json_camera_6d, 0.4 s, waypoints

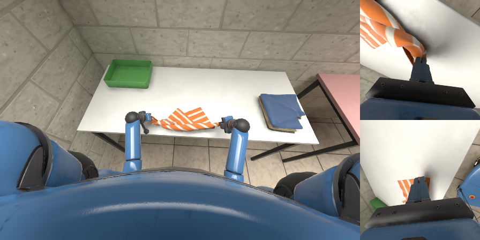R 275 24 830, -9 -3 100, 25 97 5, 3. L -215 -11 894, 17 -1 99, -96 22 17, 2. Base. Head 5 62. Camera 833, 0 -47 -88
{"right": {"position": [0.275, 0.024, 0.830], "rotation": [0.965, -0.251, 0.082, 0.247, 0.968, 0.048], "gripper": 0.003}, "left": {"position": [-0.215, -0.011, 0.894], "rotation": [0.222, 0.975, -0.026, -0.960, 0.223, 0.170], "gripper": 0.002}, "base": [0.000, 0.000, 0.000], "head": [0.086, 1.082]}

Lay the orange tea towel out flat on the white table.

{"right": {"position": [0.275, 0.023, 0.830], "rotation": [0.964, -0.251, 0.082, 0.248, 0.968, 0.048], "gripper": 0.003}, "left": {"position": [-0.216, -0.009, 0.899], "rotation": [0.221, 0.975, -0.026, -0.960, 0.222, 0.169], "gripper": 0.042}, "base": [0.001, 0.000, 0.000], "head": [0.086, 1.082]}
